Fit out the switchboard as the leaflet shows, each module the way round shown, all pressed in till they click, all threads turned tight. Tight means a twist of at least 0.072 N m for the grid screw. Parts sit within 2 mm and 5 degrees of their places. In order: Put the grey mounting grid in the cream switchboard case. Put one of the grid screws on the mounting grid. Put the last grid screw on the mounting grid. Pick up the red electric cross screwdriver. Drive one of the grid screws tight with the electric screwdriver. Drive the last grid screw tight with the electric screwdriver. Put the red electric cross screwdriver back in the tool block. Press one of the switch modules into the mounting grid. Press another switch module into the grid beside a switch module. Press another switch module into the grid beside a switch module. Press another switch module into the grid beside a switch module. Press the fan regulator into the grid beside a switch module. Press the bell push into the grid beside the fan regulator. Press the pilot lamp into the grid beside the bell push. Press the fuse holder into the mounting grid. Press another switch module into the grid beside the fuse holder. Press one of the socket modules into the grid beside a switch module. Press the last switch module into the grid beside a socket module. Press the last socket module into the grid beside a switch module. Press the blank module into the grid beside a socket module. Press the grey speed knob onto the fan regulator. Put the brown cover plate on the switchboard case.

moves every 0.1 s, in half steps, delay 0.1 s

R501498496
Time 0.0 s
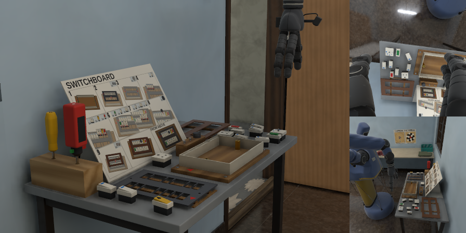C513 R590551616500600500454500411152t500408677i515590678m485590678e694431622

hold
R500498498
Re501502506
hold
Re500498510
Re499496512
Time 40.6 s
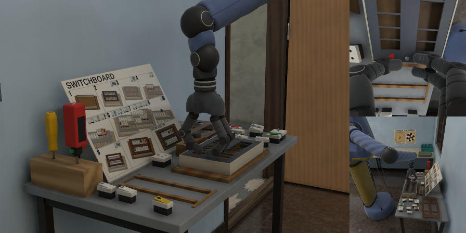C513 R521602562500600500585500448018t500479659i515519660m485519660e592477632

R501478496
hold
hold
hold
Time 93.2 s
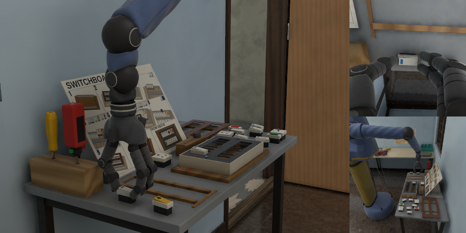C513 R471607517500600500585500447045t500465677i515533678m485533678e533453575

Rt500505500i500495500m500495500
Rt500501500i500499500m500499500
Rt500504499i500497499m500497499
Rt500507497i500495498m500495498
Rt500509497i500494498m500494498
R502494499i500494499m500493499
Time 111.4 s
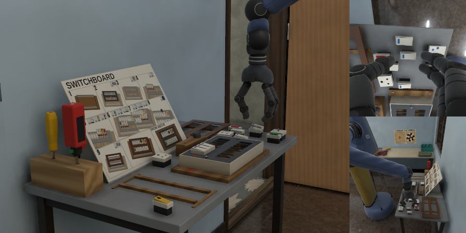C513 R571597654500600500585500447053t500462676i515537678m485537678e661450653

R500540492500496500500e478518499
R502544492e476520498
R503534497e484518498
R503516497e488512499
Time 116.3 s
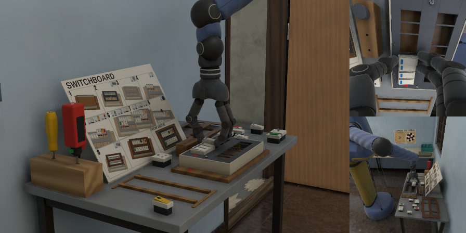C513 R526598589500600500586500449040t500468676i515530678m485530678e603457641

hold
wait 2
Rt500504499i500497499m500497499
Rt500501500i500499500m500499500
Rt500498500i500502500m500502500
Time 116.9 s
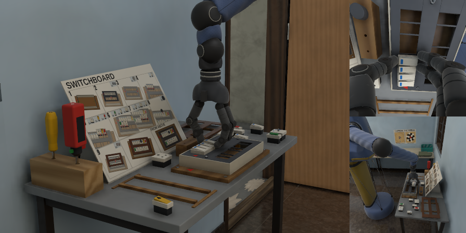C513 R526599589500600500586500449040t500468676i515530678m485530678e603458641

Rt500497500i500503500m500503500
Rt500496500i500504500m500504500
Rt500496500i500505500m500505500
hold
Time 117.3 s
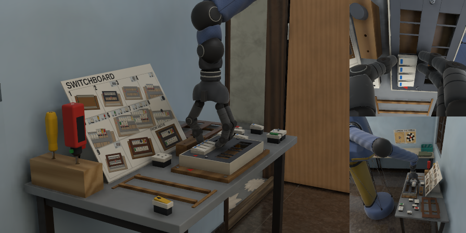C513 R526599589500600500586500449045t500465676i515532678m485533678e603458641

Ri500503500
hold
hold
R501488496
R501474496
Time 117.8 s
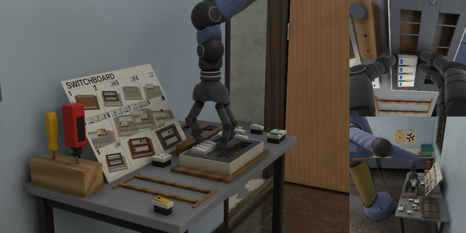C513 R526599589500600500586500449052t500462676i515537678m485537678e603458641

R508470492499500498500
R520478486495500495500
R529490480496500493500e500496500
R534496477494500490500e498496500
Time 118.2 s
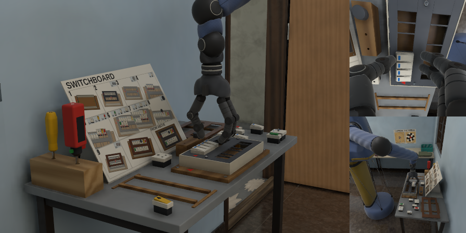C513 R528595587502600499586498449052t500462676i515537678m485537678e605456642

R527502480496500491500e495506497
R515508489e497512497
R506514493499500498500e497512497
R503516497
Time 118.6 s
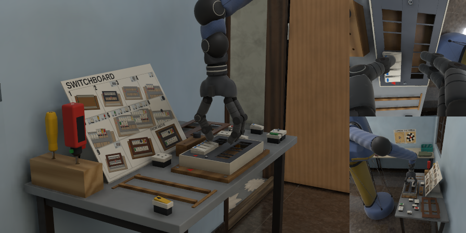C513 R534595584507600496586492449052t500462676i515537678m485537678e604456641

R503518497t500499501
hold
hold
R505492497t500497502
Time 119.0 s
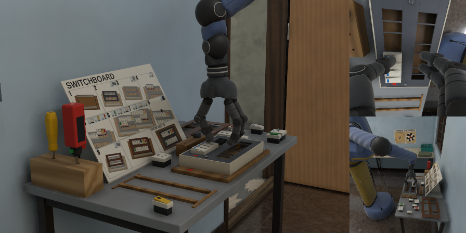C513 R534596584506600497586493449051t500463675i515537678m485537678e604457641

R507470497
R511456507
R521458517t500501500
R538476538500500500500
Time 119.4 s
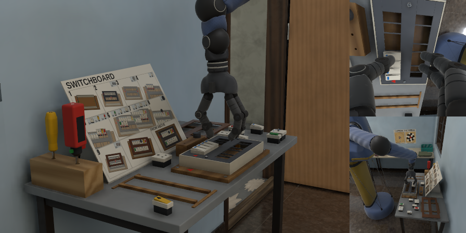C513 R535591585507600496586492449054t500460677i515537678m485537678e606454643

R553494556501500502500e570488525
R562506566
R565508571501500502500
R567508571
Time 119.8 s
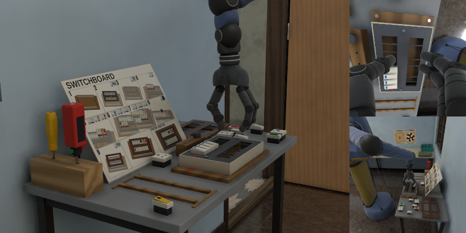C513 R545589596506600496586493449053t500461677i515537678m485537678e621451648

R569508572503500503500
R569508572e587492515
R569508572501500502500
R565508571501500502500
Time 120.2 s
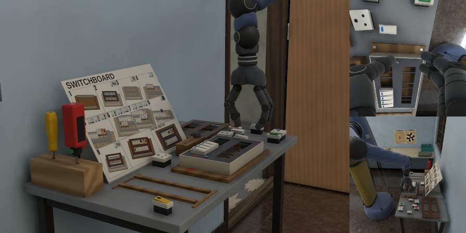C513 R558592610504600497586495449053t500461677i515537678m485537678e641450652

R569508572503500503500
R569508572503500503500
R567508571503500503500e579498498
R564508569e575494497
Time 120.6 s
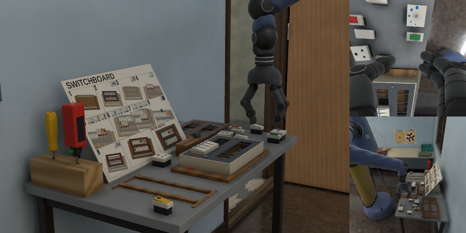C513 R573594626502600498586497449053t500461677i515537678m485537678e661450653

R559506563501500502500e567494495
R546504548501500502500e555502495
R531502532e534504496
R515500514502500500500e511500498
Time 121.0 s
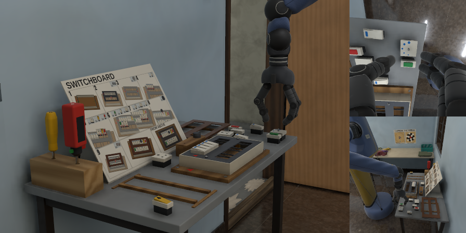C513 R587597642500600499586499449053t500461677i515537678m485537678e676449652

Re500498500
hold
hold
R501520496
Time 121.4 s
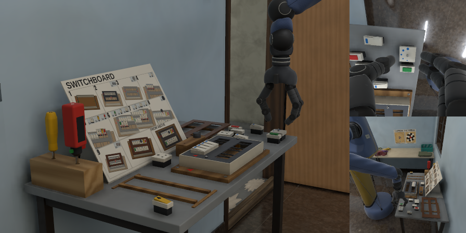C513 R589597645500600500586500449053t500461677i515537678m485537678e677449652

R500544498
R500546498
R500532498
R500516498
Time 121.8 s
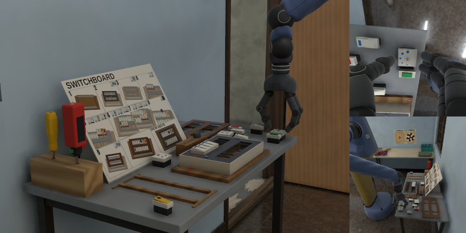C513 R589605644500600500586499449053t500461677i515537678m485537678e674451652

hold
hold
hold
Rt500505500i500496500m500496500
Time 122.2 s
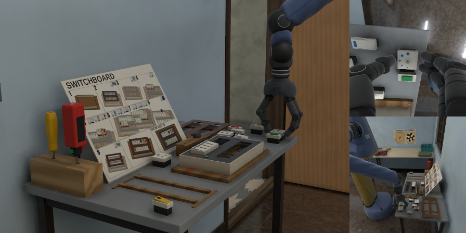C513 R588607645500600500586500449053t500461677i515537678m485537678e673452652

Rt500506500i500495500m500495500
Rt500506500m500495500
Rt500506500i500495500m500495500
Rt500501500i500495500m500495500
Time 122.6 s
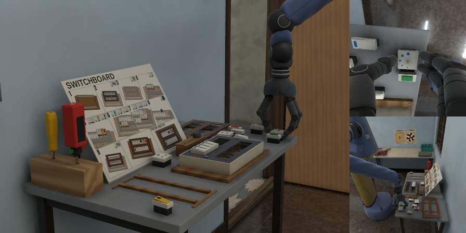C513 R588607645500600500586500449044t500466677i515533678m485533678e673452652

Rt500502499i500499500m500499500
Rt500505498i500498499m500497499
Rt500510498i500496499m500496499
R501492496t500510497i500495498m500494498
R497472493t500509498i500494499
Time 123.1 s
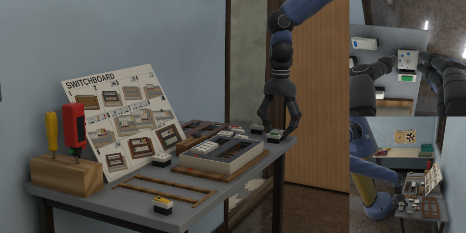C513 R588607645500600500586500449042t500467677i515532678m485532678e673452652

R490450489
R473444475m500493498
R452450458i500493498
R433462443e431490506
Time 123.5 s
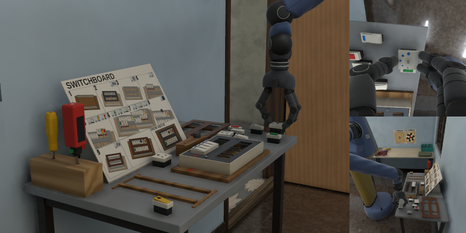C513 R587600643500600500586500449041t500469677i515532678m485532678e674450652

R422474432
R416478429
R417480427
R419480427500502500500
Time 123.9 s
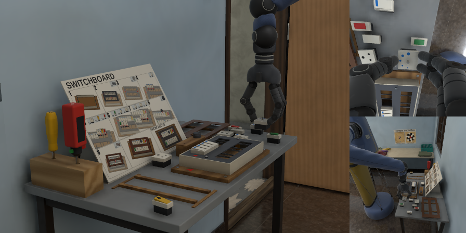C513 R570593629500600500586500449040t500469677i515531678m485532678e658449653

R419478427e405500492
R419478427e402500487
R417478427e405498486
R419482427498502500500
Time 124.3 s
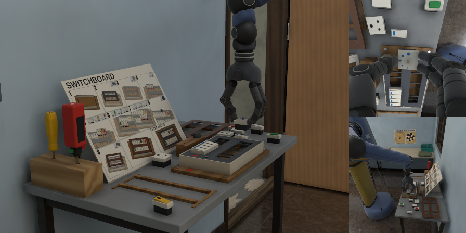C513 R551589613500600500586500448040t500469677i515531678m485532678e637449651

R422480432
R434488441
R451504454
R472520473
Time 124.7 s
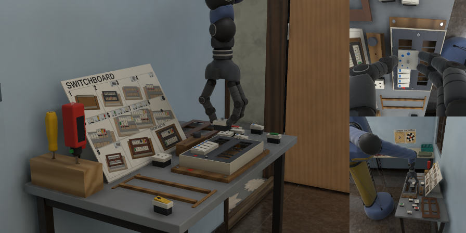C513 R536586601500600500585500448040t500469677i515531678m485532678e617450647

R489528487
R497520495
hold
hold
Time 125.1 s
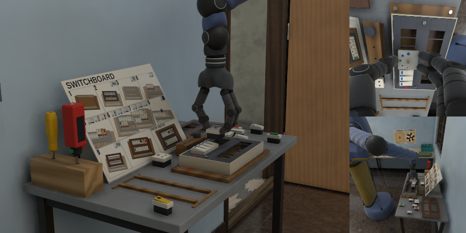C513 R531591596501600500585499448040t500469677i515531678m485532678e611453645

hold
R500508498e495504497
R500518498
R500524498
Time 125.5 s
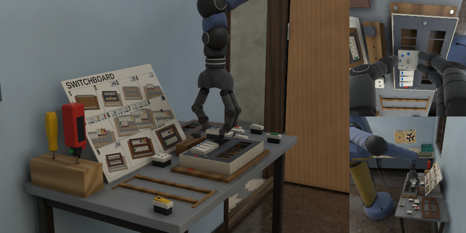C513 R530592596500600500585499448040t500469677i515531678m485532678e611453644

R502524499
R502522499
R500518498
R500508498
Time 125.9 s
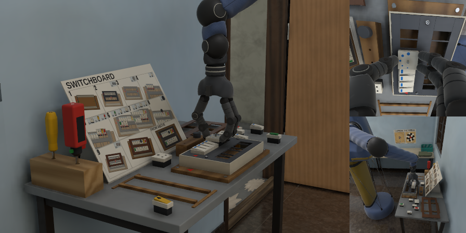C513 R531598596500600499585499448040t500469677i515531678m485531678e610456644

hold
hold
R500498498502500500500t500506498i500495499m500495499
Rt500502500i500498500m500498500
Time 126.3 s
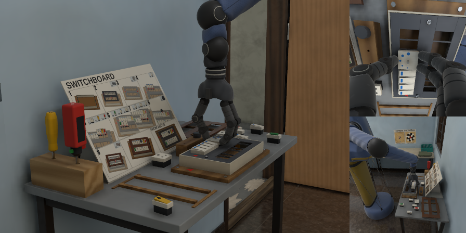C513 R530599596500600500585500448040t500469677i515531678m485531678e610457644

Rt500499500i500501500m500501500
Rt500498500i500502500m500502500
Rt500497500i500504500m500504500
Rt500496500i500504500m500504500
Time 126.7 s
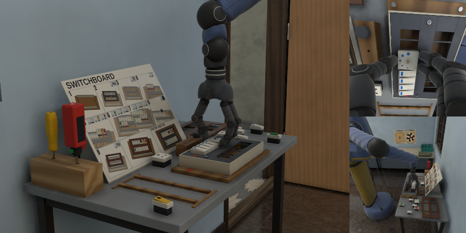C513 R530599596500600500585500448044t500466677i515533678m485533678e610457643

Rt500495500
hold
hold
hold
R500494498
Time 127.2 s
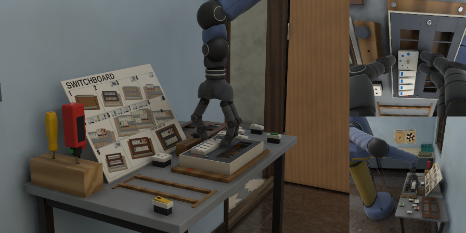C513 R530599596500600500585500448053t500462677i515536678m485537678e610457643

R498482500
R493470503501500502500
R477474511504500507500
R464488520507500512500
